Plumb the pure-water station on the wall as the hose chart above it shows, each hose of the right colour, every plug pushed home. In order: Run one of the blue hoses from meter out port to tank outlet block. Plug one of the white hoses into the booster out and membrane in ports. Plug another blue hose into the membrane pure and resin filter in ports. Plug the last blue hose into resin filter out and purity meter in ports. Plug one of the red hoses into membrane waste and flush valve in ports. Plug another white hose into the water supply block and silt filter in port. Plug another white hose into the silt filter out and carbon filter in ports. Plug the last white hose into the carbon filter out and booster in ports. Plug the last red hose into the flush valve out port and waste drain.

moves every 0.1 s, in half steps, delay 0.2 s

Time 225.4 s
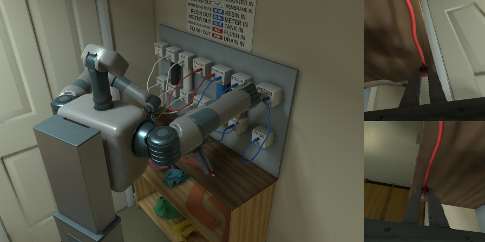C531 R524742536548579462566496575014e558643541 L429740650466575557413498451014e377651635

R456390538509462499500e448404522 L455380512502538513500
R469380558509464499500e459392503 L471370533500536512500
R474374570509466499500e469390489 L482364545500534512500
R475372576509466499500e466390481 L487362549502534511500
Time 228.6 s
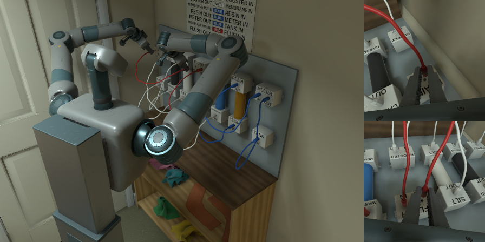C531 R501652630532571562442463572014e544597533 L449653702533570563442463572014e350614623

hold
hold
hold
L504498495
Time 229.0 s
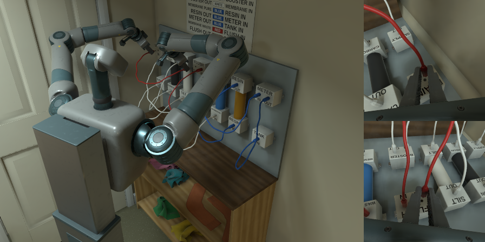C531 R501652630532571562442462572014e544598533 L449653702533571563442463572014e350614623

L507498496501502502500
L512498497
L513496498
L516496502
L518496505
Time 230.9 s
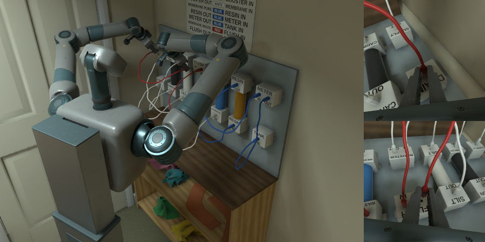C531 R500651630532571563442462572014e544598533 L454653705533571563442462573014e357614625

L525496510
L513500506502502499500
L498500497
L495502496
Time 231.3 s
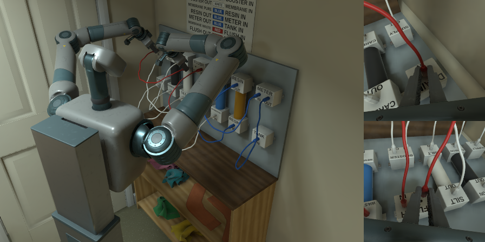C531 R500652630532571562442462572014e544598533 L455653706533570563442462572014e358614625

L495502496500500500500
hold
hold
hold
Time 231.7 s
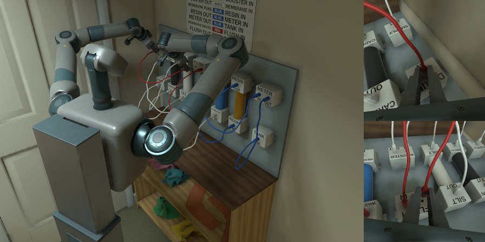C531 R501652630532572562442462572014e544598533 L455653706533570563442462572014e357615625

L501500497
L503498498500502500510
L504498499
hold
hold
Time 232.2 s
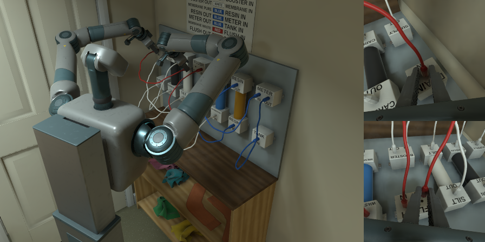C531 R501652630532571562442462572014e544598533 L455653706534570563442462572024e357615625

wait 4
L500496493
Le506494498
hold
hold
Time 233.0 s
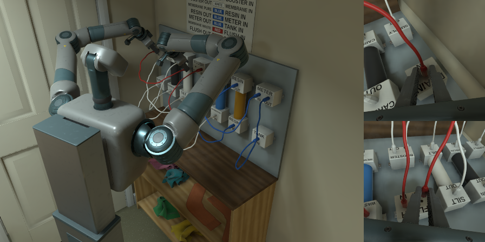C531 R501652630532571562442462572014e544598533 L456653706534570563443462573024e357615625

hold
hold
hold
L499496496
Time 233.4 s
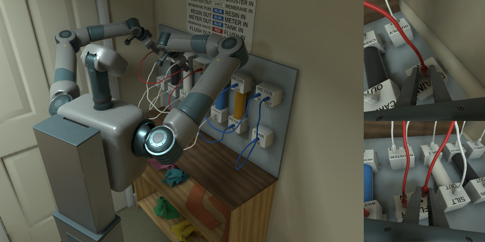C531 R501652630532571562442462572014e544598533 L456653706534570563443462573024e357614625

L499488491
L497478485
L487464473500498500500
R502500496 L472452464500496500500
R503500498 L447446451500492500500
R504502499 L424444445500488500500
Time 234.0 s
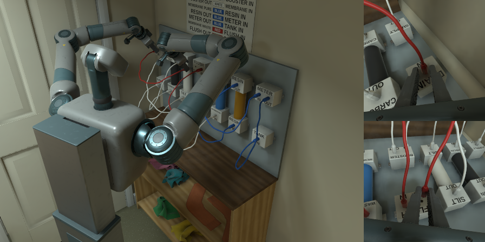C531 R501652631532572562442462572014e544598533 L454650704534570563442462572024e355612623

R507504500 L404450443500480500500
R507504500 L390460445500476500500
R508504502 L381472449498468501500e430490466
R508502502 L373484451498462501500e432494465
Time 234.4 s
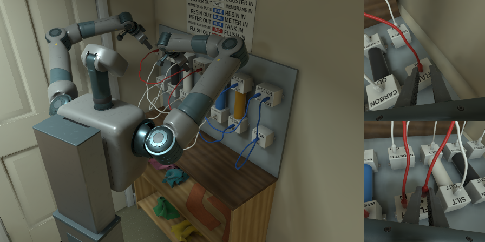C531 R501653631532571562442462572014e544598533 L442641696529569566437462568024e343609619

L368490455498456501500e436498468
R507500500 L367496453498456501500e440502470
R508498502 L376498456499458503500
R510498505 L392498458499462503500
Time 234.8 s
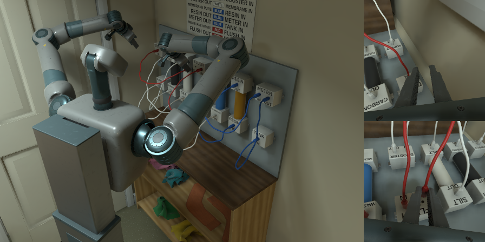C531 R502653632531572562442462572014e545599533 L422639689516569570424463554024e332609613

R512498507 L421500470499472503500
R512498504 L451498479498480501500
R508498502 L475500488
L490498492
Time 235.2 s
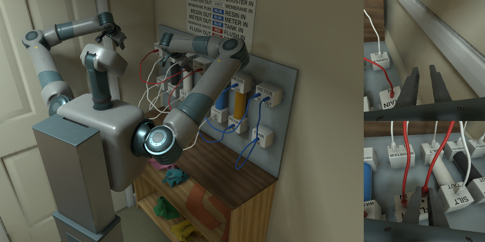C531 R504653633532572562442462572014e545600533 L406639683502569572416462539024e325610610

R503498498
hold
hold
hold
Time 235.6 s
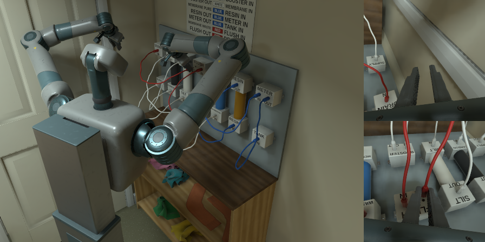C531 R505653633532571562442462572014e546600533 L404639682499570571415462536024e325610610

hold
R503496501501500497500
R506494506
R511494510
R515496512
R518498512
R519498511
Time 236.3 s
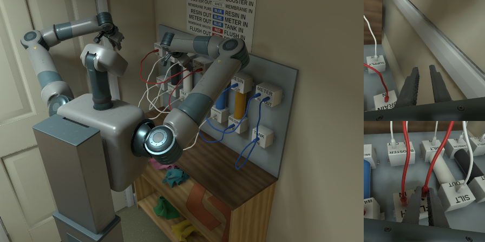C531 R506653635532571562442463572014e545600534 L404639682499570571415462536024e325610610

R519498511
R517498508
R514496507
hold
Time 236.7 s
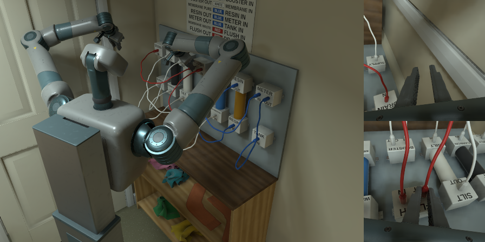C531 R508653637532571562442463572014e546601534 L404639682499570571415462536024e325610610

R510498505
hold
hold
hold
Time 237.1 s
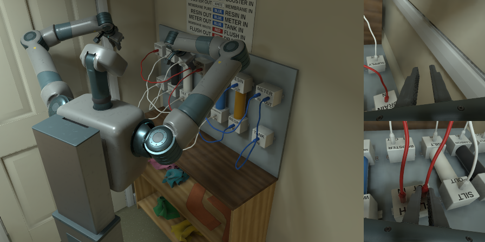C531 R509653637532572562442463572014e546602534 L404639682499570571415462536024e325610610

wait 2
R512498504503502498500
R520498509504502495500
R526496511
R533496514504504495500
R533496514
R526498511503502498500
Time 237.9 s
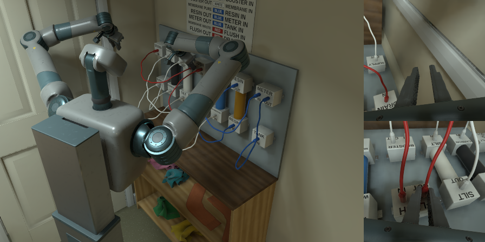C531 R510653638533571562442464572014e546602534 L403639682499570571415463536024e325610610

R511498502502500499500
R499500498
R495500496502500499500
R494500494
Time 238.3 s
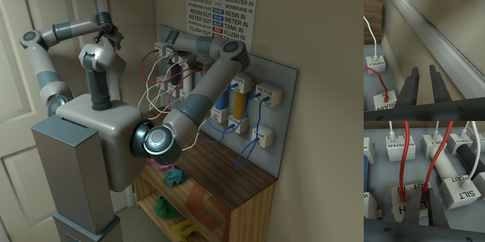C531 R510653638532572562442463572014e547602534 L403639682499570571415463536024e325610610

R494500494501498502500
hold
hold
hold
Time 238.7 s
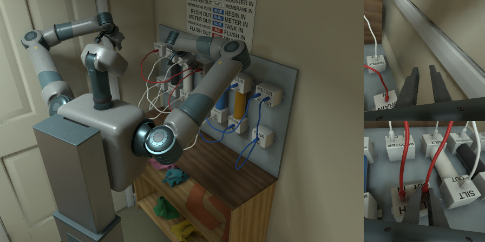C531 R510653638532571563441463572014e547602534 L404639683499570571415462536024e325610610

hold
R501498497500500500500
R507498500500502500510
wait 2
R505498497500500500500
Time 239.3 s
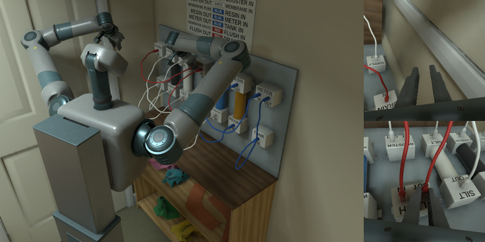C531 R510653639533571563442463572024e546602534 L404639682499570571415462536024e325610609

hold
hold
hold
hold
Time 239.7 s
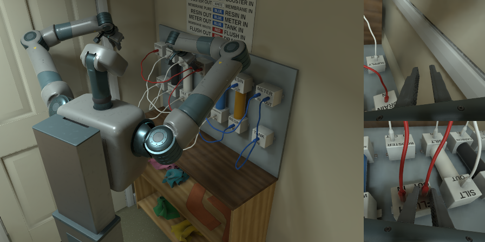C531 R511653639533571562442463572024e547602534 L404639682499570571415462536024e325610610

R500490493
R497480485
R489468472
R474458457e491468482
R453458442
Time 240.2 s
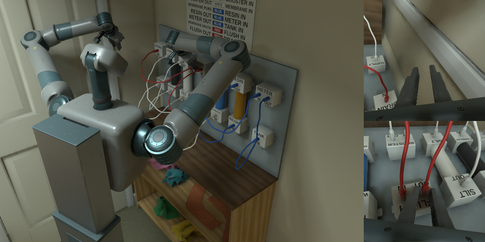C531 R511651638533571562442463572024e547601533 L404639683499570571415462536024e325610610

R431462430
R415472421
R406478418
R402480416
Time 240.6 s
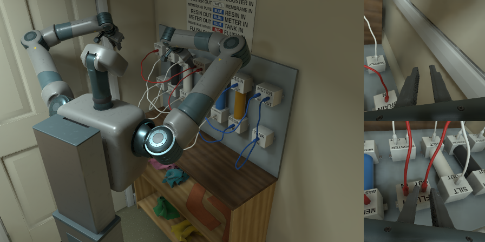C531 R503645629533571563442463572024e544594530 L404639682499570571415462536024e325610610

R399480415e447452499
R402478418e441452498
R408478421
R426480434
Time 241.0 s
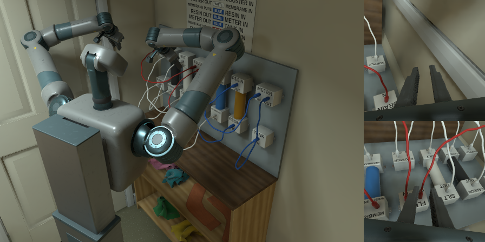C531 R487642616533570563442463572024e536586529 L404639682499570571415462536024e325610610

R447484451
R469490470
hold
hold
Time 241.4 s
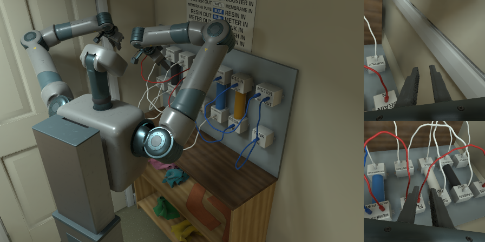C531 R475639607533571563442463572024e529581528 L404639682499570571415462536024e325610610

hold
hold
hold
hold
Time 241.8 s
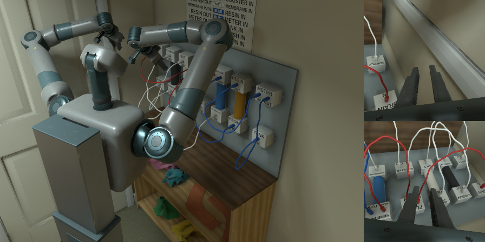C531 R474639606533571562442463572024e529581529 L404639682499570571415462536024e325610610

hold
R501498494
hold
hold
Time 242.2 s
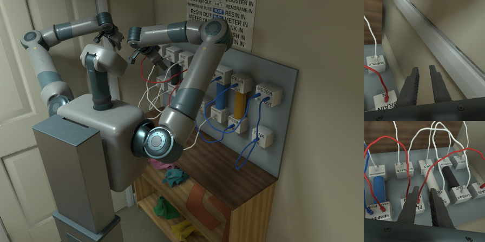C531 R474639606533571562442463572024e529581529 L404639682499570571415462536024e325610610

hold
hold
hold
hold
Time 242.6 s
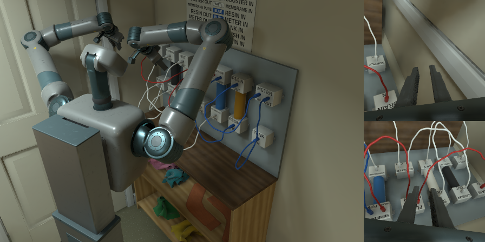C531 R474639606533571562442463572024e529581528 L404639682499570571415462536024e325610610

done
